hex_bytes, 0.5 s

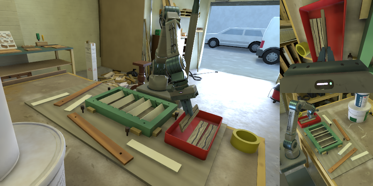R 237 360 625, 35 90 -25, -74 43 52, 7. Base. Camera 463, 2 40 92, 100 -4 0

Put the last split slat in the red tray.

808910A2D7E57FC81FCD2800800800
